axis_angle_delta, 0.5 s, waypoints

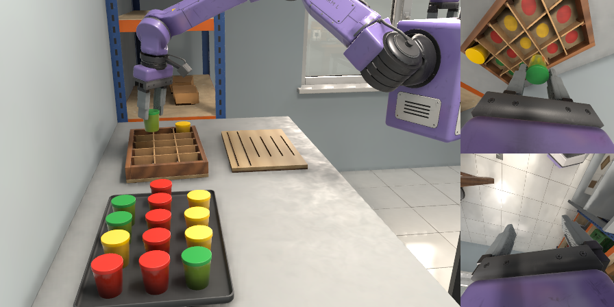R 383 -398 301, 0 0 -100, 0 100 0, 94. L 508 607 140, 16 8 -98, -39 92 1, 44. Base. Camera -525 1014 425, 79 -50 -35, -53 -85 -1

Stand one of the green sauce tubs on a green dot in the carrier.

left position: 12.0 -8.2 -1.3; rotation: -0.49 -0.87 0.06 0.2; gripper: 4.2
base: 0.0 0.0 0.0
